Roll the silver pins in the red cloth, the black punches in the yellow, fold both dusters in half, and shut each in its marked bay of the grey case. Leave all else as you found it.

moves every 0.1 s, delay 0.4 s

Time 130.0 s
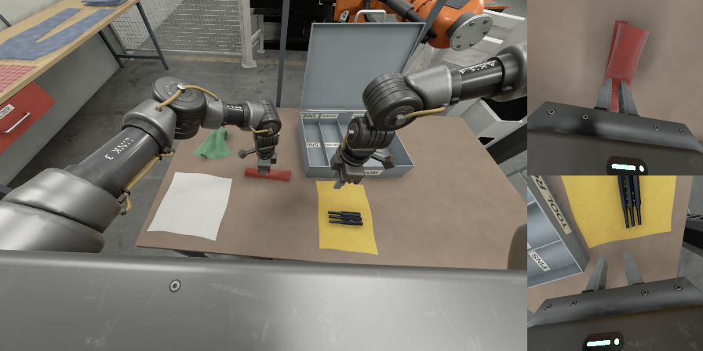C558 R560629321500600499492499400030e612530314 L502665354500600501508499600014e454565331 E502558

L499501492
L499501491
L499502492
L499501492
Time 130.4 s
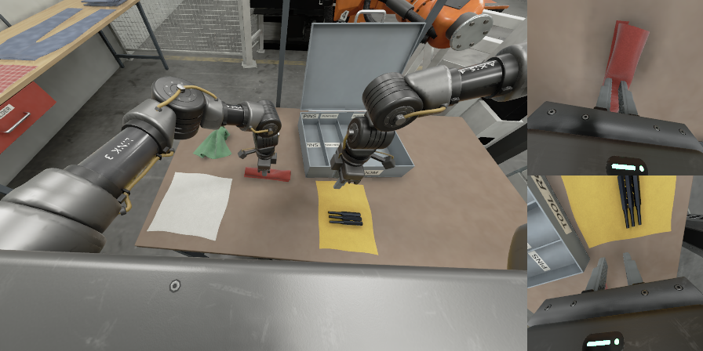C558 R560629321500600499492499400030e612530314 L502665353500600500508500600014e454565331 E502558

L499502491
L499502492
L499502492
L499502492
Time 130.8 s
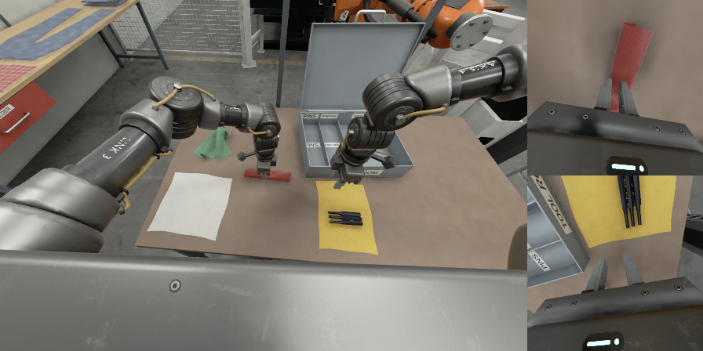C558 R560629321500600499492499400030e612530314 L502664350500600500509500600014e452565331 E502558

L500501493
hold
L500502499
hold
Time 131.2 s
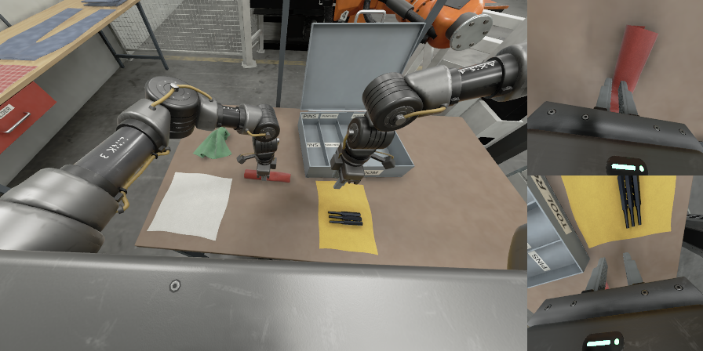C558 R560629321500600499492499400030e612530314 L501664347500600500509500600014e451565331 E502558

hold
hold
hold
L500500500
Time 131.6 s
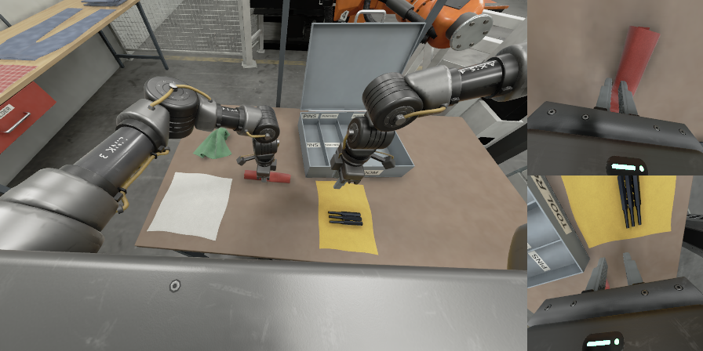C558 R560629321500600499492499400030e612530314 L502664346500600500508500600014e451565331 E502558

L500495500
L500490499
L499486498
L497485495500500500505
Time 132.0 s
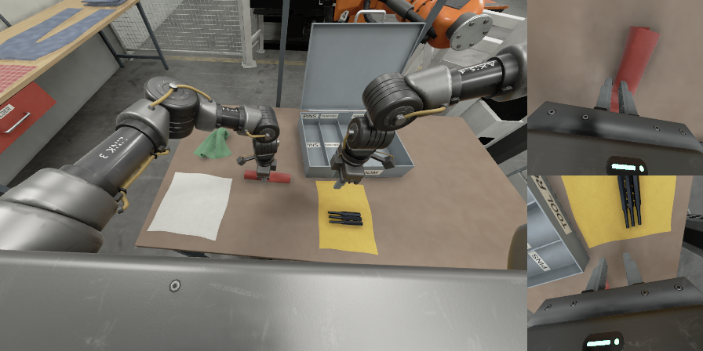C558 R560629321500600499492499400030e612530314 L502664346500600500509500600014e451565331 E502558

L489485488
L480484478500500500511
L473485471
L471486467500500500505
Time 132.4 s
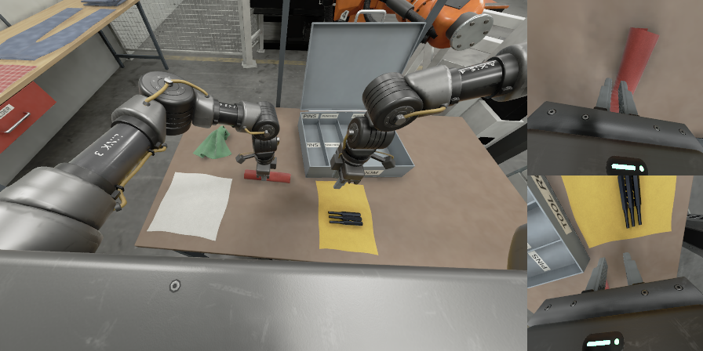C558 R560629321500600499492499400030e612530314 L501659345500600500508500600014e449562332 E502558

L471486466e471489501
L473487468
L483492480
L494498493
